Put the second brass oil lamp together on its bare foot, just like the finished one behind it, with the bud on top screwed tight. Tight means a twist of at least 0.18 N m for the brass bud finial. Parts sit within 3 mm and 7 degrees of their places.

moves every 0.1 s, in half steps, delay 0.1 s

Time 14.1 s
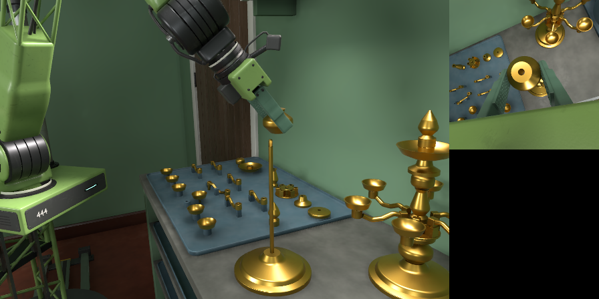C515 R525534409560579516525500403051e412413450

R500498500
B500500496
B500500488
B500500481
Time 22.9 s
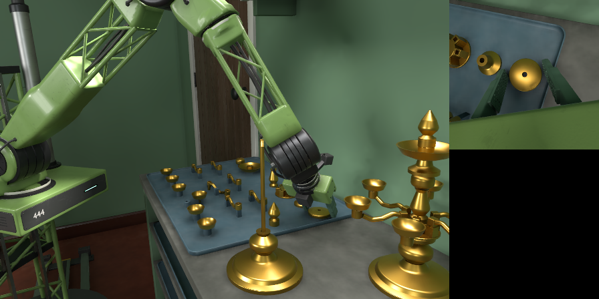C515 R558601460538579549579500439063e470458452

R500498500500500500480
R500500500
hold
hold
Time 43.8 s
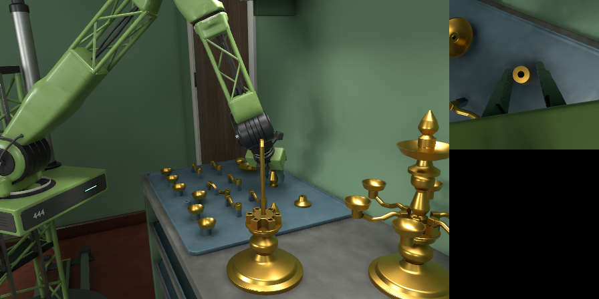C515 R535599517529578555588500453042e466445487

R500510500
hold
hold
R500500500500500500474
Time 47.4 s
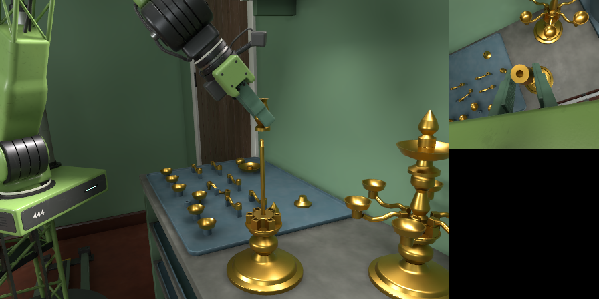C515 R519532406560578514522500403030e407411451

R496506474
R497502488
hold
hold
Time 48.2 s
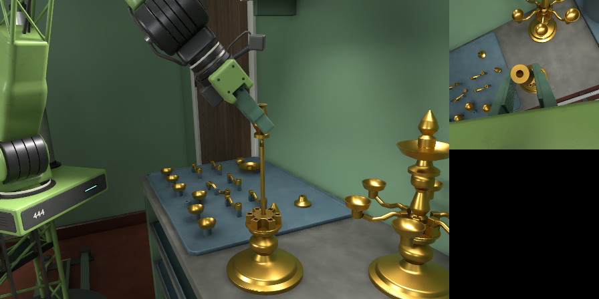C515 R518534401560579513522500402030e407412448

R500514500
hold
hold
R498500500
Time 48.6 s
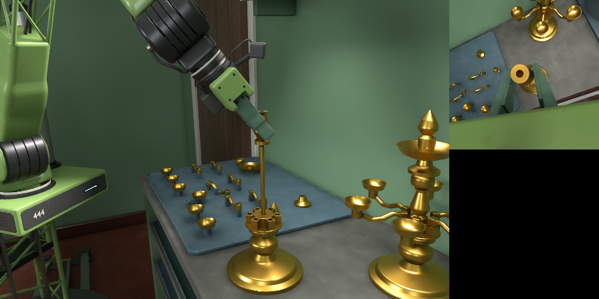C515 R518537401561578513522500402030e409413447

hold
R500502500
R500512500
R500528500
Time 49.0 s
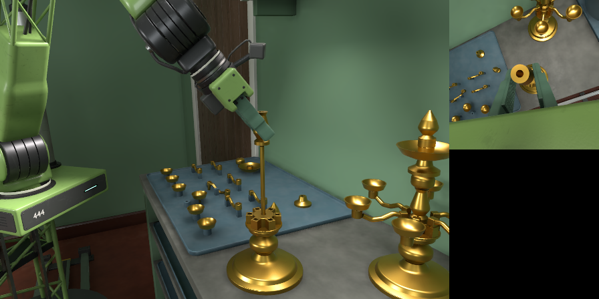C515 R518537401561578513522500402030e409413447

R500552500
R500570500
R500582500
R500584500
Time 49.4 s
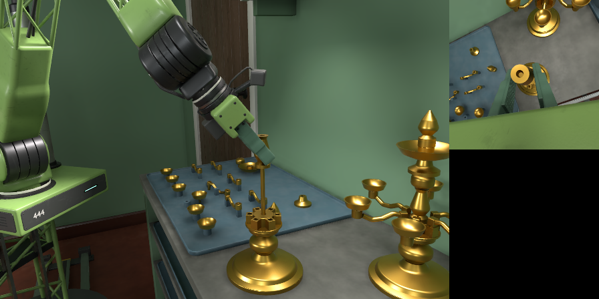C515 R518550401561578513522500402030e414417443

R500576500
R500566500
R500552500
R500540500
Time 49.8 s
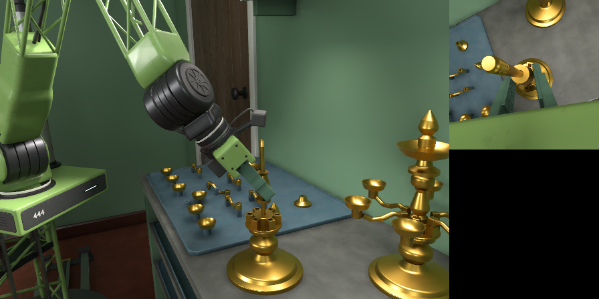C515 R518566401561578513522500402030e423424436

R500526502
R500516500
R500506500
hold
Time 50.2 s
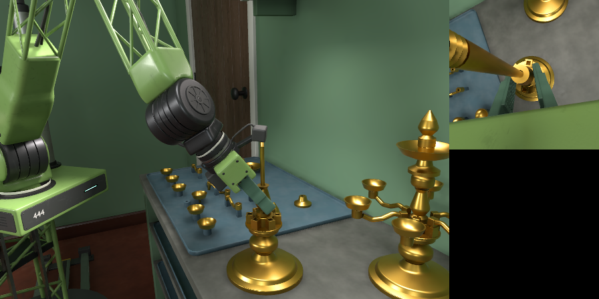C515 R518571401561578513522500402030e426427434

hold
R500502502500500500515
hold
hold
hold
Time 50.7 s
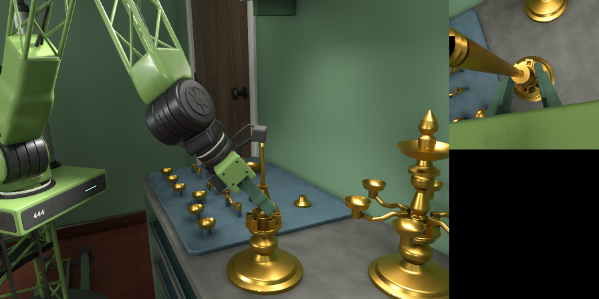C515 R518571402561578513522500402042e426428434

R495494497
R487486497
R472472495
R454460491
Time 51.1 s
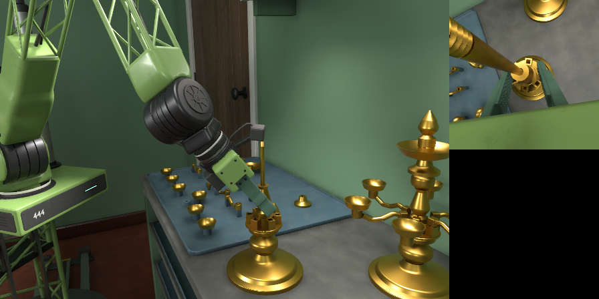C515 R517570401561578513522500402045e425427434

R447462501500498500503
R450472523500496502500
R460488553499492504500
R469500584499490504500
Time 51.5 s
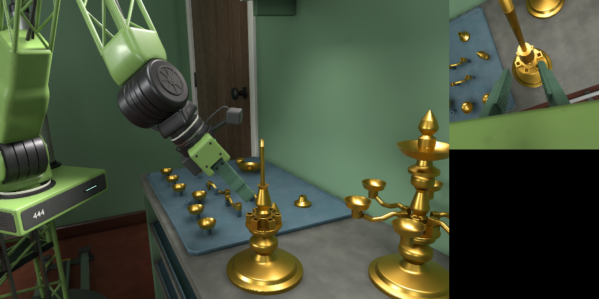C515 R507563402560579514523500403048e415420437

R482512601499488506500
R491516605498486507500
R500520607498486507500
R504524606498486507500
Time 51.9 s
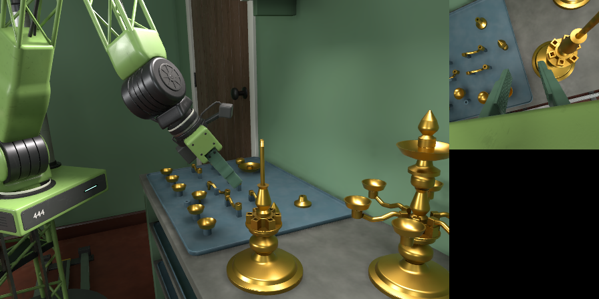C515 R502564423556581518531499405048e415416447

R507528605499486506500
R511528604498484507500
R515530603498484507500
R515530603498486507500
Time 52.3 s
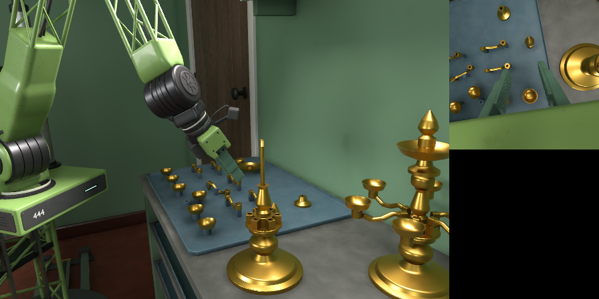C515 R504570446550584522541499409048e421416458

R517530603498486507500
R517528603498486507500
R517530601498486507500
R519532600497486505500
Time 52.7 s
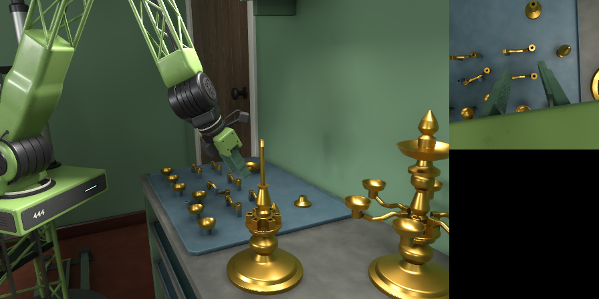C515 R507576469543587525551500414048e430418469

R524534599497486505500
R530536596497486505500
R535536592497488505500
R539538585497488505500
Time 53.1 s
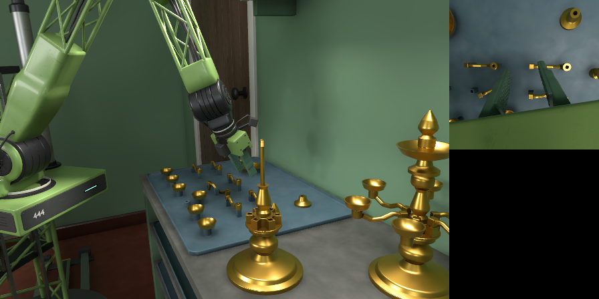C515 R513584490536589527560500420048e440423482

R540536572497490505500
R537532557499492502500
R528522540498494500500
R519514526500496500500
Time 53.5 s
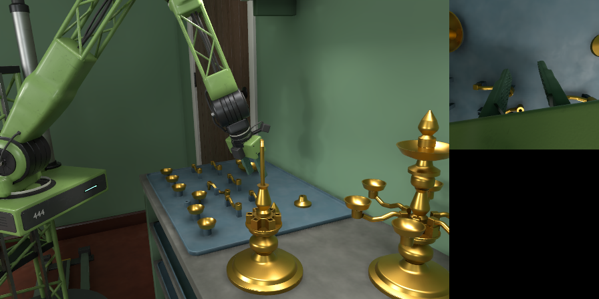C515 R521592507531591527566500425048e451430492

R512506514500498500500
hold
hold
hold
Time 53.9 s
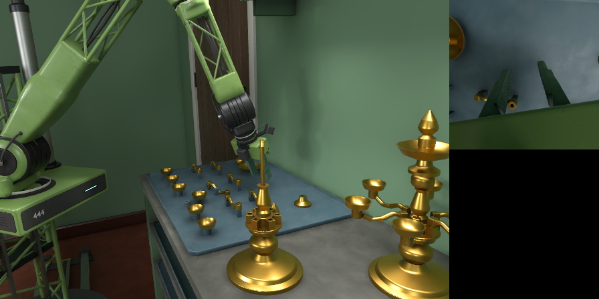C515 R524594510530591527567500426048e453432495

B500500501
B500500509
B500500524
B500500541
B500500554
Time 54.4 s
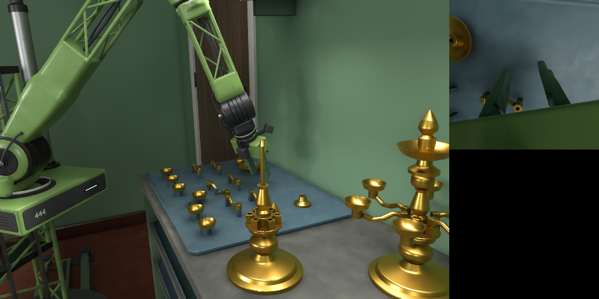C515 R524594516530591528569500428048e454432499

B500500563
B500500566
B500500563
B500500556
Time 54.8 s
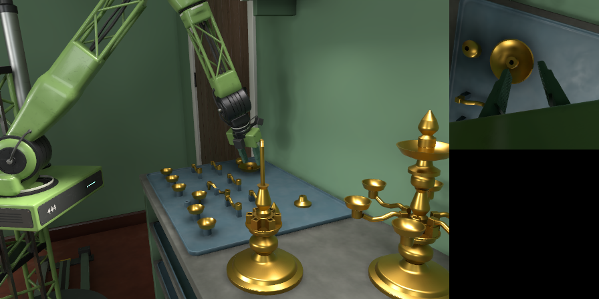C515 R518594552524591533581500442048e452432522

B500500544
R500500500 B500500529
hold
hold
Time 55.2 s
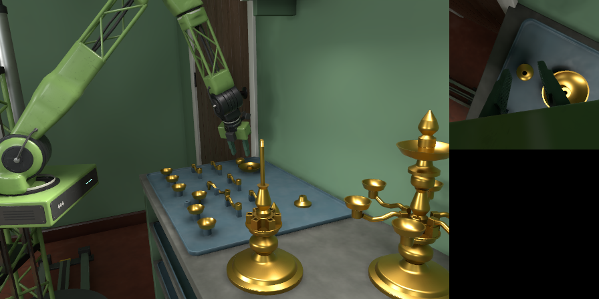C515 R509594578519591536589499454048e449432539

hold
hold
hold
R501508498
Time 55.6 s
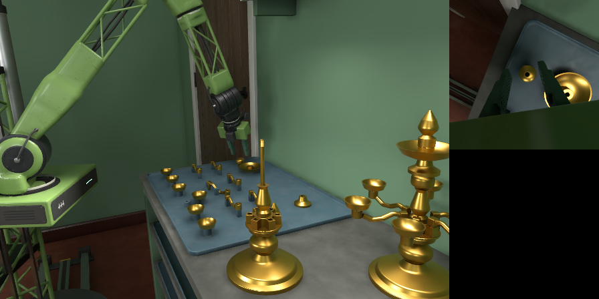C515 R509594578519591536589500454048e449432539

R501516496
R501526496
R501530496
R501528496
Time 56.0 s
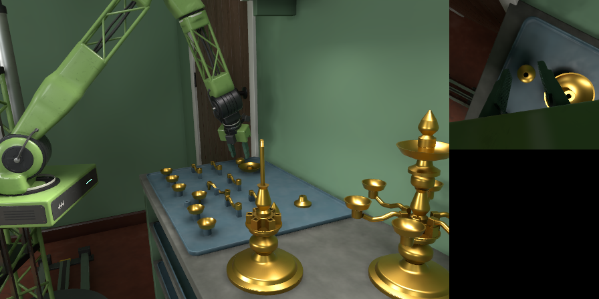C515 R510597577519591536589500454048e451434539

R500522498
R500516498
R500510500
hold
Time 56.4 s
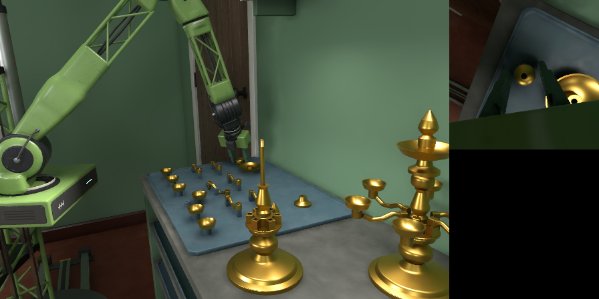C515 R510602577519591536589500454048e455438540

hold
R502500500500500500474
hold
R500500500
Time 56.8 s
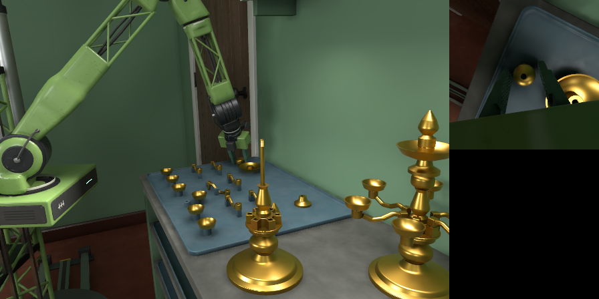C515 R510603577519591536589500454048e455438540

hold
hold
hold
hold
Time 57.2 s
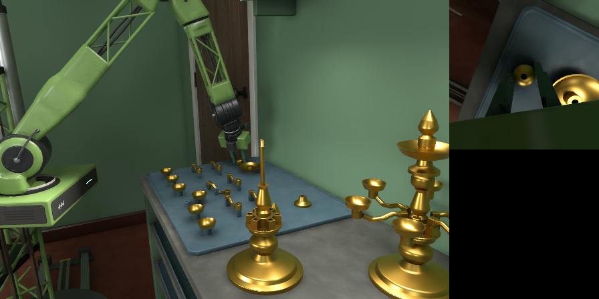C515 R510603577519591536589500454035e455438540

hold
R500486498
R501470496500502500500
R503450481500504500500
R509440463500506500500
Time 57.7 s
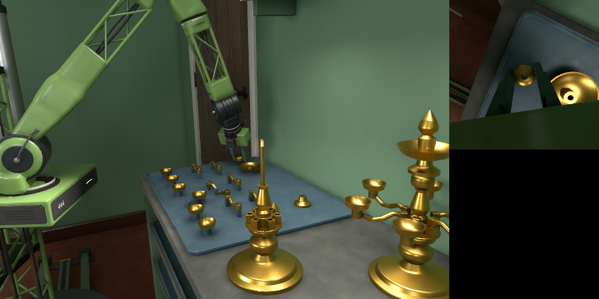C515 R510598576520591536588500453035e453436539

R515440437500508500500
R519448417500512500500
R524452405500514500500
R524452404500514500500
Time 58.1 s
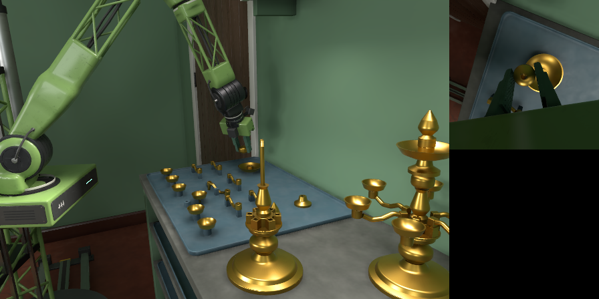C515 R513586561522591535584500446035e446428529

R524452404500514500500
R521452402498514500500
R523452402498514500500
R524452404500514500500
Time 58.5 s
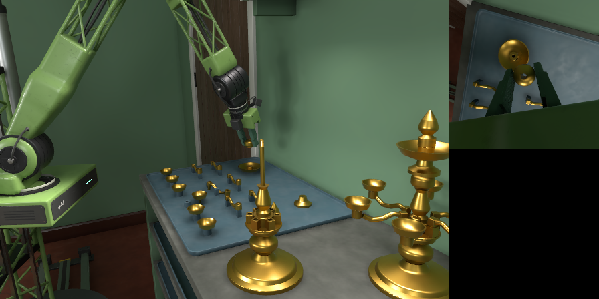C515 R518575540526591532578500438035e440422515

R524452404500514500500
R524452404500514498500
R524454404498514499500
R524452404498514500500
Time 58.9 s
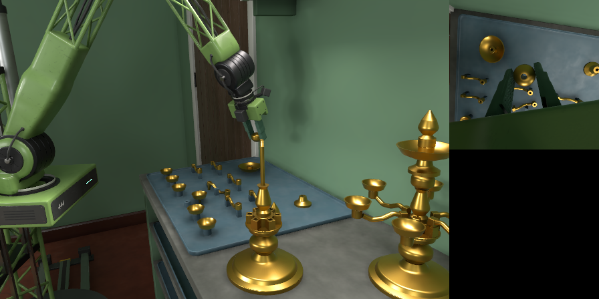C515 R524565518529591529571499430035e434417503

R524452404500514500500
R523452402500514500500
R521450402500514500500
R524452404500514500500
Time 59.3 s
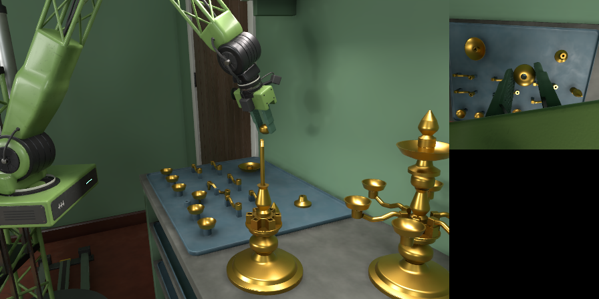C515 R528554497532591526564500423035e429414493

R524454404500514498500
R524454404498514499500
R522452406498514500500
R523454410500514500500
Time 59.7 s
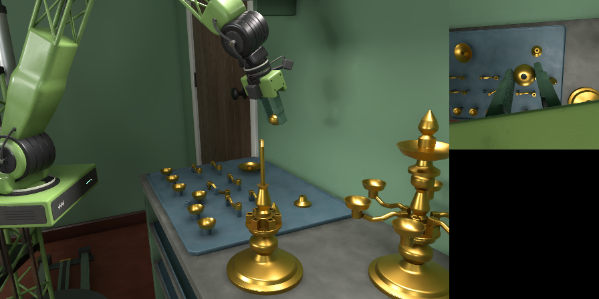C515 R533544475535591522555499417035e425413484

R518462423500512498500
R514470439500508498500
R510480458500506500500
R506488476500504500500
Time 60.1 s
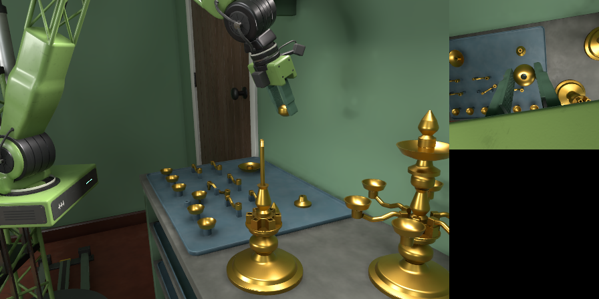C515 R537537461536591519549499413035e423413477

R503494489
hold
hold
hold
B500500495
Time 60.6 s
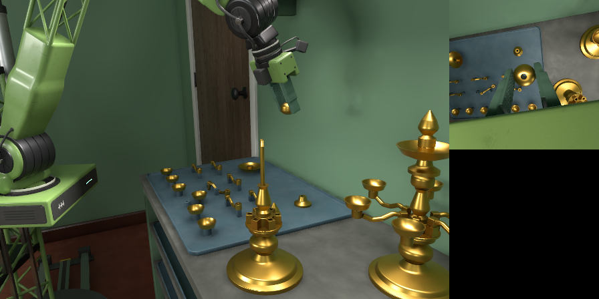C515 R538535458537591519547499412035e423413476

B500500482
B500500465
R500500498500500500500 B500500450
B500500441
